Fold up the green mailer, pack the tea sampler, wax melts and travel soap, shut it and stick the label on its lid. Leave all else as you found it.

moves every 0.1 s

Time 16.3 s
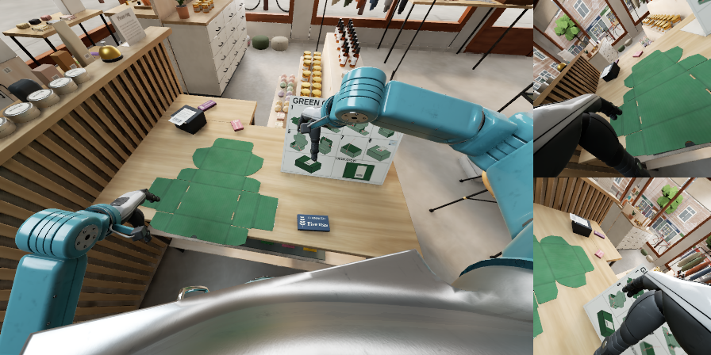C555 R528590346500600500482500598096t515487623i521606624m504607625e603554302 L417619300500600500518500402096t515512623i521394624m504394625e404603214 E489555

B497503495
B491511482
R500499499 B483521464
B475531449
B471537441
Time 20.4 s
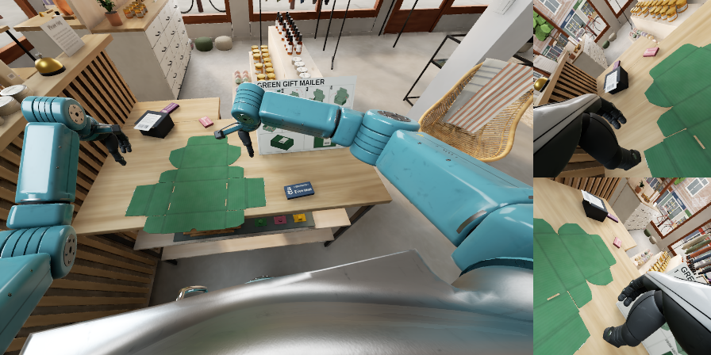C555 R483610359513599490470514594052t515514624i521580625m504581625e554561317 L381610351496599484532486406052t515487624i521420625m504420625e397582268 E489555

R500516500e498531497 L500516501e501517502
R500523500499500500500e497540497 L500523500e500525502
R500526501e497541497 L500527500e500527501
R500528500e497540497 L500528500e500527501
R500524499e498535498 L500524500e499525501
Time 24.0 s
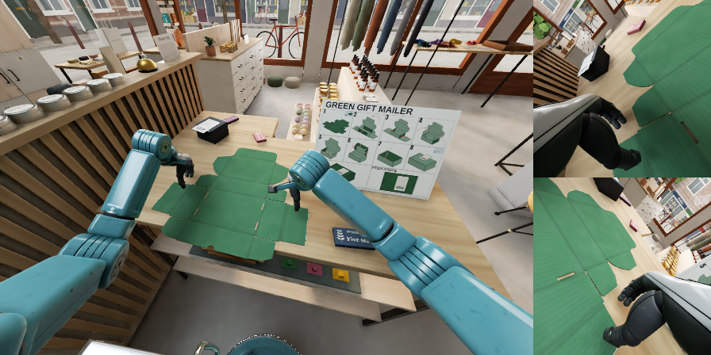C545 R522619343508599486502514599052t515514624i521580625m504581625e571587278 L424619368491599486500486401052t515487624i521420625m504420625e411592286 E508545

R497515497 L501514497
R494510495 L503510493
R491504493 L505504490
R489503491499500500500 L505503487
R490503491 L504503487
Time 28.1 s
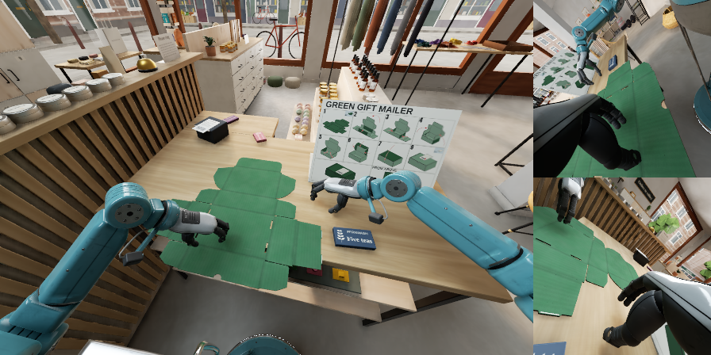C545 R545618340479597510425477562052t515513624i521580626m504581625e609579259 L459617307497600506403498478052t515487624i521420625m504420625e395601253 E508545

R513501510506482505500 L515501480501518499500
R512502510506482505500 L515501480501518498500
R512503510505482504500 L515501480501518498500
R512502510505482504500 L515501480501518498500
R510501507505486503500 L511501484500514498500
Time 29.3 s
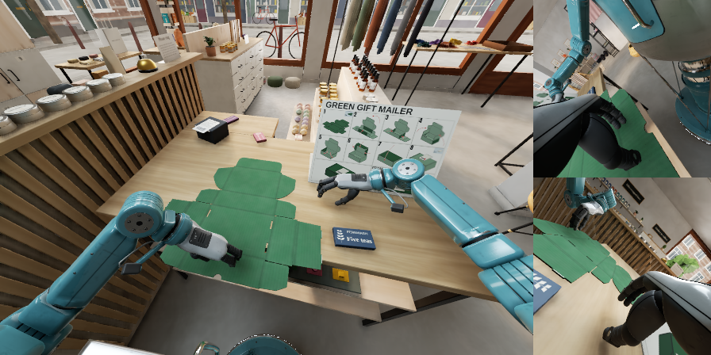C545 R552619346466593511411464529053t518514625i521582626m504581625e602579267 L467618295503600509401502514052t515487624i521420625m504420625e396601254 E508545

Rt553552477i504548484m500543497
Rt537568460i505549475m500560482
Rt504565455i503529481m500546480
Rt486544468
Rt488520485i501506494m500510491
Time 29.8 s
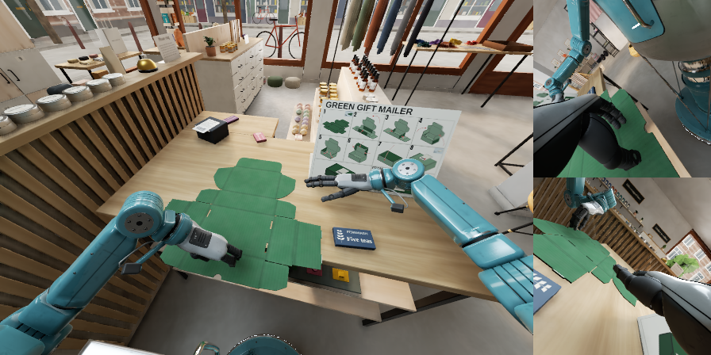C545 R552619346466593511411464529036t570590583i526638603m504644611e602579267 L467618295503600509401502514052t515487624i521420625m504420625e396601254 E508545

Rt492507496i501505495m500506494
R500503500t494503500m500505495 L500501500
R500515500m500503497 L500508500
R500528500t497501500m500502498 L500515500
R500534500 L500515500
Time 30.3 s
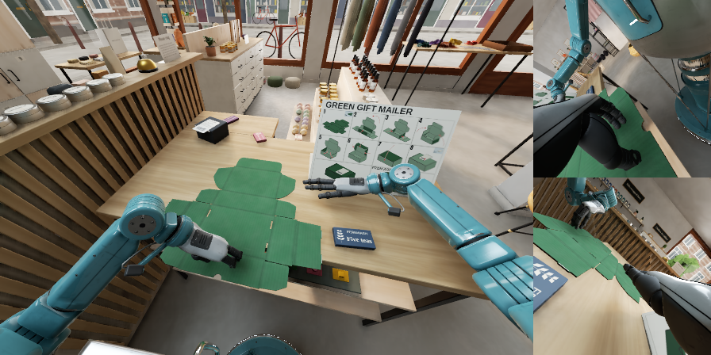C545 R552625346466593511411464529029t556604575i527644597m504653602e600581267 L467621295503600508401502513052t515487624i521420625m504420625e396601253 E508545

R500532500 L500512500
R500521500 L500510500
L500509500
L500508500
L500507499e503503496
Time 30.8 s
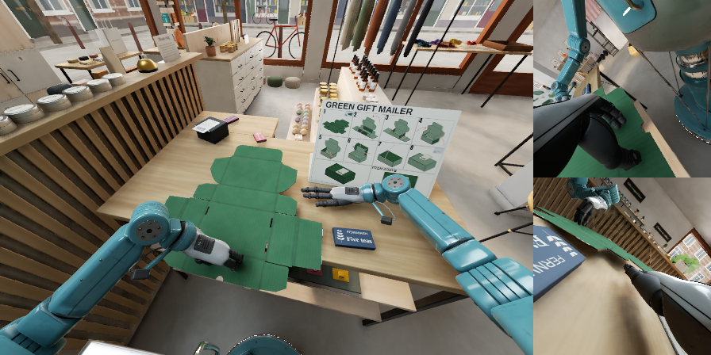C545 R552634346465593511411464529030t556604574i527644597m504653602e596584268 L467626295503600509401502514052t515487624i521420625m504420625e396602250 E508545

L500505499
hold
Lm500499500
Lm500499501
hold
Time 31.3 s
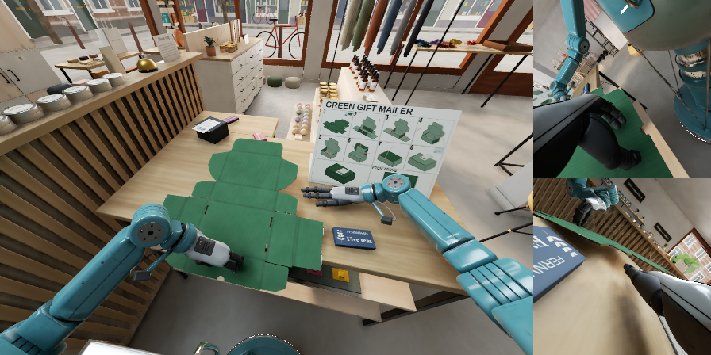C545 R552633345466593511411464529030t556604574i527644597m504653602e596584268 L467627295503600509401502514052t515487624i521420625m504420625e396602249 E508545

R493501502 Lm500499501
R479502504
R469503505e488501508
R467505506e486501509
R467507507
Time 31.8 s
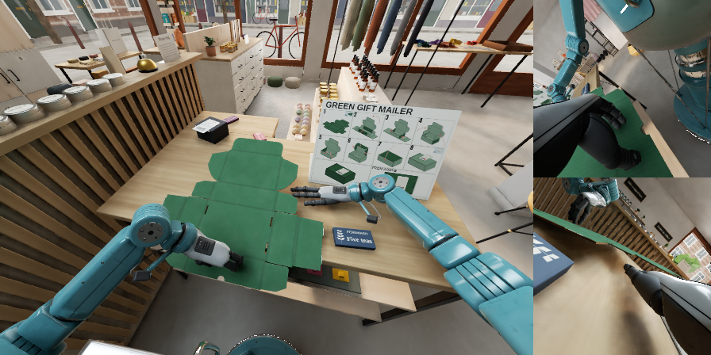C545 R541635348466593511411464529030t556604574i527644597m504653602e591585271 L467627295503600509401502514052t515487624i521420625m504420626e396602249 E508545

R467508507 Lm500498500
R467505507 L500495500
R467503507 L501485498
R474501506 L504479501503500500500
R486500503 L507480507508500498500m500501500
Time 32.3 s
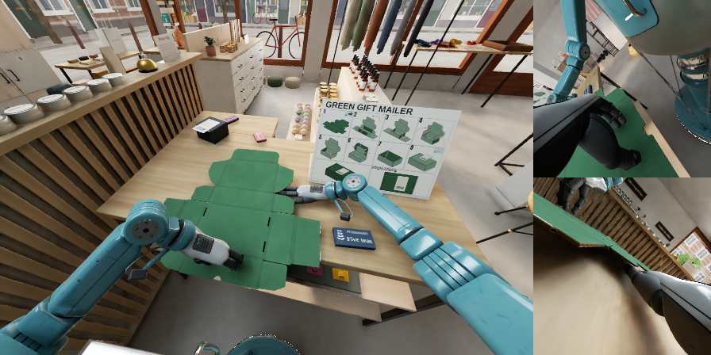C545 R525638351466593510411464529030t556604574i527644597m504653602e581586276 L468622295503599510401501514053t515487624i521420625m504418626e396602252 E508545

L509486513513500497500
Rm501500500 L510494517517500496500
L512499518518501496500
L512501518519501496500e507507488
Rm500500501 L512501518519501496500
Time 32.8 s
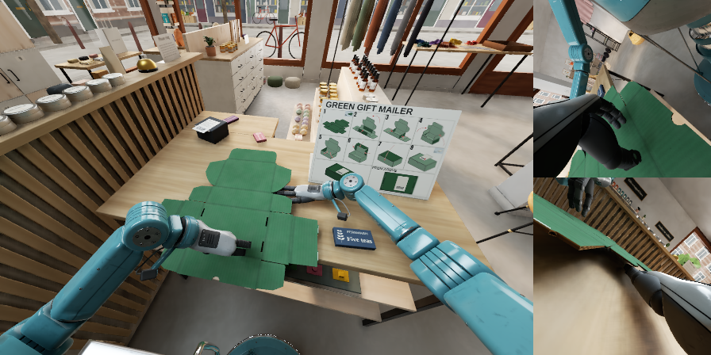C545 R524637351466593511411464529030t556604574i527644597m505653602e580586276 L474618304509592538401504515052t515487624i521420625m504419626e398603250 E508545

L511501518519500495500
L511501519519500495500
Rm500500499 L511502519519500496500
Rm500500499 L511503518519500496500
Rm500501499 L510507515518500496500
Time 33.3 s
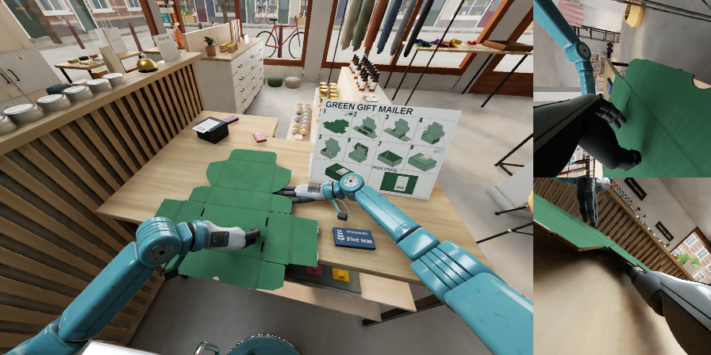C545 R524637351466593511411464529029t556604574i527644597m505653603e580586276 L479618314516575564402506517052t515487624i521420625m504419626e401606243 E508545

L507511511514500497500
L503514504510500498500e502501485
Rm499500499 L500516500507500498500e500500484
L499519499505500499500e498499487
L499519500503500500500i502499501
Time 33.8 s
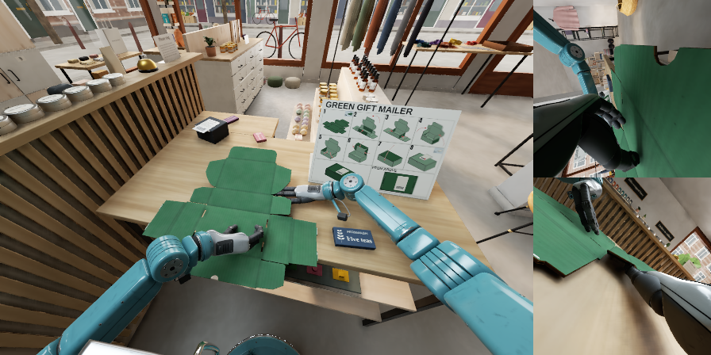C545 R524638351466593511411464529029t556604575i527643598m504653603e580586276 L482622319520559579402508518052t512487624i519420625m504419626e402606236 E508545

Rt499501499m500502497 Lt505499501i502499501
Ri500501498 Li504499501
Ri500501497 L499514502497500502500t508499501i505499501
Rt500501499i500502497m500502497
Ri500499500m501503496 Lt510499500i506498501
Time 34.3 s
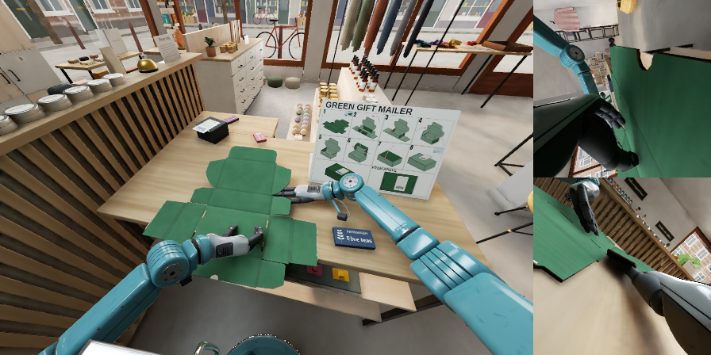C545 R524637352466593511411464529027t555604575i526641600m504651606e580586276 L482623319521555581402509519052t510487624i518421625m504419626e401606235 E508545

Rm501503495 Lt511499500
Ri500499500m501504494 Lt512499500i506498501
Rt501501498i501504495 Lt512499500
R492499502500499499500i501505493m500504493 Lt513499500i506498501
R481499504499498499500t502500498i501505493m500504493
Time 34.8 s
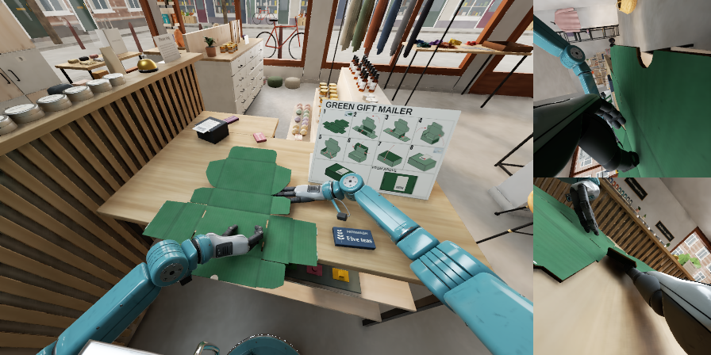C545 R523637352466594511411465528027t556604574i526640601m505651605e580586277 L482623319521554581402509519052t512487624i519421625m504419626e400605235 E508545

R473498506499498499500t499501499m500504492 Lt514498501i506498501
R471498506499498499500t500501499i500502498 Li507497501
R470496505499498498500t498501499i500503496m500502494 Lt514497501
R469496504499499496500t498501500m500501495 Lt514497500
R474493500499499494500t497501500 Li507493501
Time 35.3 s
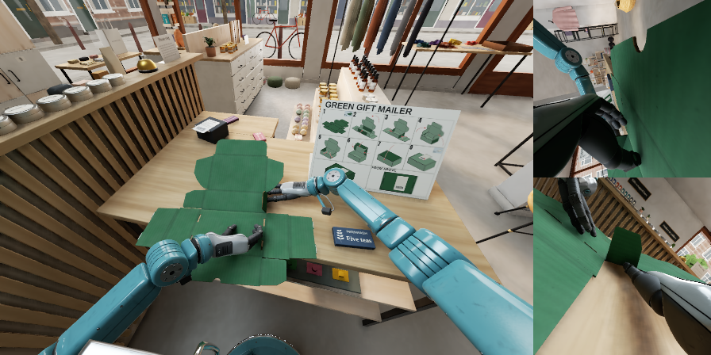C545 R511636354468594508409467526029t558603573i526642599m504654598e570583282 L482622319520554582402508518051t514489625i521426625m504419626e401606235 E508545

R479489495499499492500t496502500i501504495m501501498 Lt514495500i507490501
R485486490499500493500i501504495m501501499e513495500 Li507487501
R488486486t497502498m501501501e518498497 Li507485501
R490488484i500501499e518501494 Lt512494499i506482501
R491490482t499501498m501500502e516502493 Li506481501
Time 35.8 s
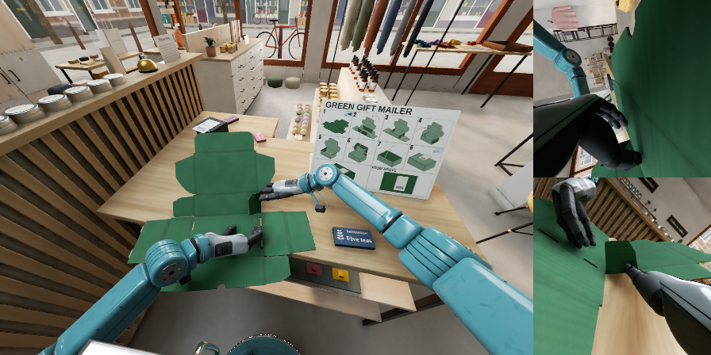C545 R507630349474596506407473527029t554605574i525642599m504655597e576582281 L481622319519554582402508518049t515488625i522428625m504419626e401606235 E508545

R491493481t500501499e515503493 Lt512494499i506479501
R489496479m501499502e513503493 Li506478500
R489501478i505502497m500498504 Li506477500
R492504479t501500500i505502497m499497504 Lt512494500i506479500
R494507478t501499501i506502497m499499503 Li506484499
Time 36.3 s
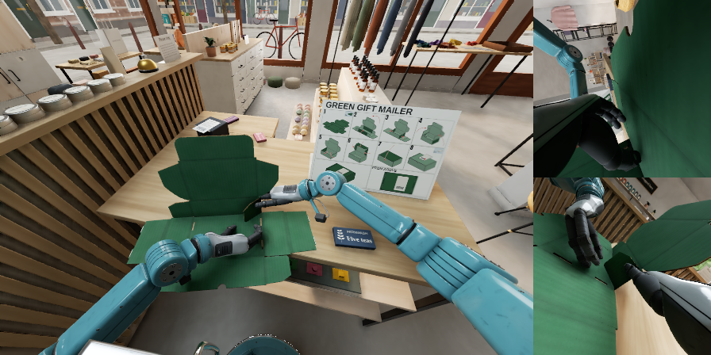C545 R504627341474596507408473527029t555605573i523643598m505654601e583585276 L481622319519554582402508518054t515487624i522417625m504419626e401606234 E508545

R494509479t499500501i506502496m499500500 Li506488499
R495508486i506502496 Lt506493500i502497500m500502500
Rt500499501i508502496 Lt503488499i500508500m500504499
R499504501i508502496 Lt503482498i500515500m500506499
R504500513i509502495 Li501515500
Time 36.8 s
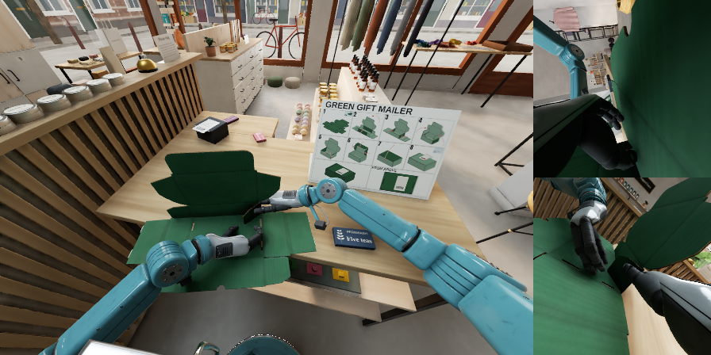C545 R503628336473596505408473529030t556603575i525644597m504653602e584586274 L482624318521555581402509519048t510480623i518413625m504423625e401606234 E508545

R511500524t499500500i508503494 Lt506492499i503513500m500501499
R517503529t498501500i505503493 Lt505502500i503511500m500498500
R522507525i503504492 Lt505506501i504509500
R525509518t498501500i502504491 Lt505507502i504508501m500497501
R529509508i502504491 Lt505508502i504506501
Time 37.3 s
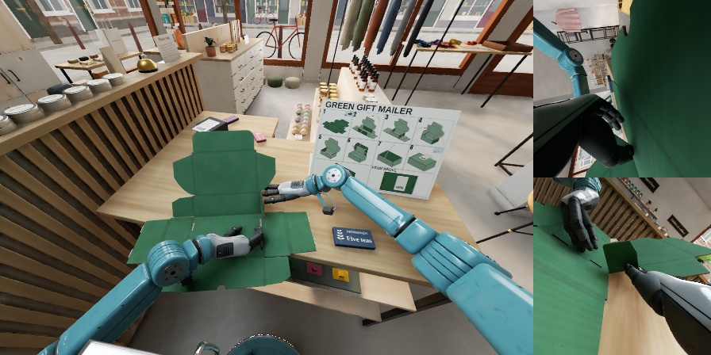C545 R513630347475597506407474526031t556604575i532647593m504653601e581583279 L483624318522555581402510519041t510475622i517415625m504423625e401606235 E508545

R532509499500499499500i499503493
R535507488500498498500i495498504 Lt505508501i504505500m500498500
R535504479499497497500i494494510e533499482 Lt505508501
R535503474499497497500e535498479 Lt506508501i504504500
R534502474499497497500i498497504
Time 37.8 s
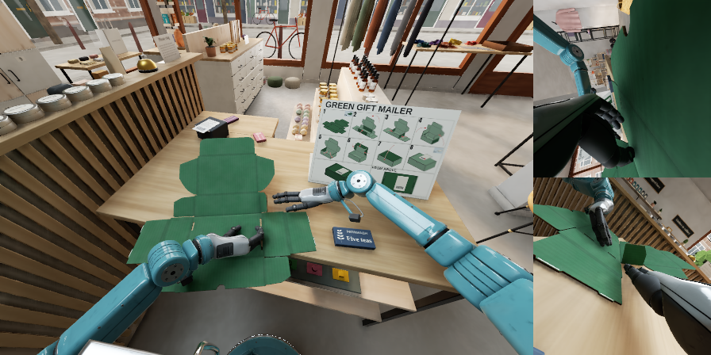C545 R531632340478597505405478523030t555604575i528644596m504653601e594583271 L483624318522555581402510519045t509478623i517415625m504420625e400606235 E508545

R523501482i499500501 Lt506507501
R510501494
hold
R499501501 Lt506507502
hold
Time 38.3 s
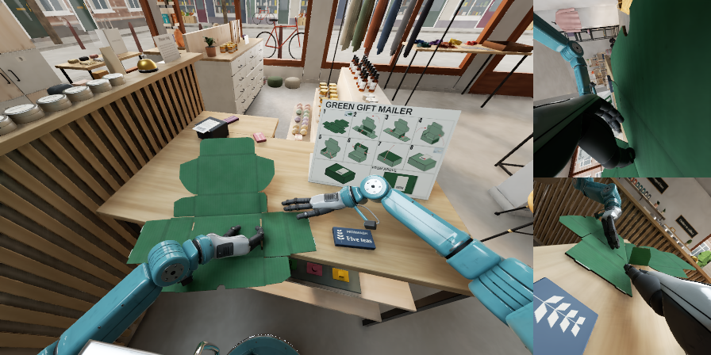C545 R537633335480598505405479521030t555604575i527644597m504653601e599583267 L483624319521555581402510519047t509480623i517414625m504420625e401606235 E508545

hold
Lt506506501
hold
R499502502
hold
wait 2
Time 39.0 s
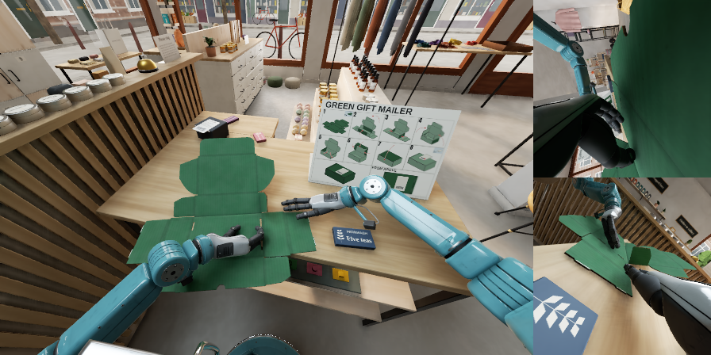C545 R537633335480598505405479521030t555604575i527644597m504653601e599583267 L483624319521555581402510519048t509480623i517414625m504420625e401606235 E508545

R505505500495498506500 L497511502
R509510499492496511500 L497510502
R509513497492496512500
R506511495494496509500 L497509502
R504507493 L497508501
